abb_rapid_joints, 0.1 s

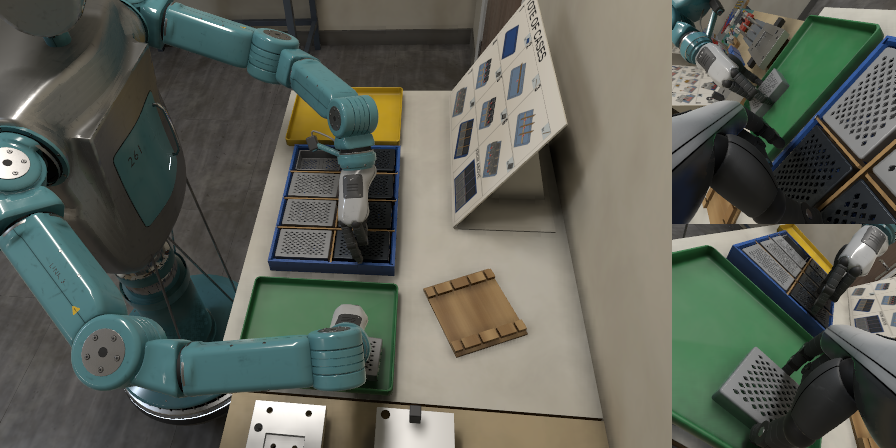R joints 69 44 -49 60 99 -87 -78, 558 -325 29, 0 0 -100, 8 100 0, 41, tips 15 8 125, 15 85 126, 6 44 68. L joints 81 -1 -70 59 80 -63 -41, 561 -108 54, 15 0 -99, 0 100 0, 51, tips 15 -2 124, 15 -92 126, 6 -43 74. Torso joints 267. Base. Camera 647 -716 826, -13 63 -76, 99 11 -8
T_ROB_R: MoveAbsJ [69.0,44.5,-49.1,59.9,98.7,-87.2,-78.4], vmax, fine, tool0;
T_ROB_R: g_MoveTo 40.8;
T_ROB_R: Set_thumb [15.5,8.4,124.8];
T_ROB_R: Set_index [15.3,84.5,125.8];
T_ROB_R: Set_middle [6.4,44.0,68.2];
T_ROB_L: MoveAbsJ [80.6,-1.0,-69.6,58.7,79.9,-62.9,-41.5], vmax, fine, tool0;
T_ROB_L: g_MoveTo 51.3;
T_ROB_L: Set_thumb [15.3,-1.5,124.3];
T_ROB_L: Set_index [15.1,-92.2,125.7];
T_ROB_L: Set_middle [6.5,-43.4,73.7];
Set_torso [266.9];
Set_base [0.0,0.0,0.0];

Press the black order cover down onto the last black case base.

T_ROB_R: MoveAbsJ [69.7,44.8,-48.9,60.5,98.8,-88.0,-77.5], vmax, fine, tool0;
T_ROB_R: g_MoveTo 25.7;
T_ROB_R: Set_thumb [16.2,18.9,124.6];
T_ROB_R: Set_index [16.0,74.4,125.6];
T_ROB_R: Set_middle [6.4,44.0,65.6];
T_ROB_L: MoveAbsJ [83.0,-1.9,-69.4,55.7,81.7,-67.9,-41.5], vmax, fine, tool0;
T_ROB_L: g_MoveTo 51.7;
T_ROB_L: Set_thumb [15.3,-1.2,124.3];
T_ROB_L: Set_index [15.2,-92.5,125.7];
T_ROB_L: Set_middle [6.5,-43.1,74.2];
Set_base [0.1,0.0,0.0];
